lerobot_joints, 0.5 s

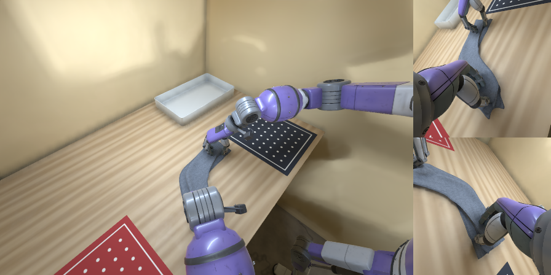R joints 80 33 -73 89 50 -56 22, 552 -64 19, -7 -5 -100, 82 57 -8, 29, tips 15 24 124, 21 69 125, 4 69 125, -13 70 122. L joints 41 35 -25 113 43 -87 -5, 432 170 22, -18 15 -97, -74 62 24, 29, tips 15 -25 124, 21 -68 125, 4 -69 125, -13 -70 121. Torso joints 441. Base. Camera 305 339 596, 41 -55 -72, -79 -61 2
{"right_j1.pos": 79.8, "right_j2.pos": 32.8, "right_j3.pos": -72.5, "right_j4.pos": 89.0, "right_j5.pos": 49.8, "right_j6.pos": -56.1, "right_j7.pos": 21.7, "right_grip.pos": 31, "right_thumb_x.pos": 15.0, "right_thumb_y.pos": 24.2, "right_thumb_z.pos": 124.4, "right_index_x.pos": 20.8, "right_index_y.pos": 68.7, "right_index_z.pos": 124.8, "right_middle_x.pos": 4.0, "right_middle_y.pos": 68.7, "right_middle_z.pos": 124.8, "right_ring_x.pos": -12.6, "right_ring_y.pos": 69.7, "right_ring_z.pos": 121.8, "left_j1.pos": 41.2, "left_j2.pos": 34.9, "left_j3.pos": -24.6, "left_j4.pos": 113.2, "left_j5.pos": 42.9, "left_j6.pos": -86.6, "left_j7.pos": -4.8, "left_grip.pos": 30, "left_thumb_x.pos": 14.7, "left_thumb_y.pos": -24.7, "left_thumb_z.pos": 124.3, "left_index_x.pos": 20.9, "left_index_y.pos": -68.5, "left_index_z.pos": 124.9, "left_middle_x.pos": 4.3, "left_middle_y.pos": -69.1, "left_middle_z.pos": 124.7, "left_ring_x.pos": -12.9, "left_ring_y.pos": -69.6, "left_ring_z.pos": 121.2, "t1.pos": 440.9, "forward.pos": 0.0, "left.pos": 0.0, "turn_left.pos": 0.0}

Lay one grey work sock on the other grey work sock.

{"right_j1.pos": 80.9, "right_j2.pos": 31.6, "right_j3.pos": -73.2, "right_j4.pos": 85.0, "right_j5.pos": 55.0, "right_j6.pos": -54.0, "right_j7.pos": 12.9, "right_grip.pos": 31, "right_thumb_x.pos": 15.1, "right_thumb_y.pos": 24.9, "right_thumb_z.pos": 124.3, "right_index_x.pos": 21.3, "right_index_y.pos": 69.7, "right_index_z.pos": 125.5, "right_middle_x.pos": 3.9, "right_middle_y.pos": 69.3, "right_middle_z.pos": 125.1, "right_ring_x.pos": -12.6, "right_ring_y.pos": 69.8, "right_ring_z.pos": 121.8, "left_j1.pos": 39.1, "left_j2.pos": 33.9, "left_j3.pos": -24.7, "left_j4.pos": 116.1, "left_j5.pos": 39.0, "left_j6.pos": -87.8, "left_j7.pos": 1.4, "left_grip.pos": 31, "left_thumb_x.pos": 14.9, "left_thumb_y.pos": -24.5, "left_thumb_z.pos": 124.3, "left_index_x.pos": 20.9, "left_index_y.pos": -69.5, "left_index_z.pos": 125.9, "left_middle_x.pos": 4.3, "left_middle_y.pos": -69.5, "left_middle_z.pos": 124.8, "left_ring_x.pos": -12.8, "left_ring_y.pos": -69.7, "left_ring_z.pos": 121.2, "t1.pos": 440.5, "forward.pos": 0.1, "left.pos": 0.1, "turn_left.pos": 0.0}
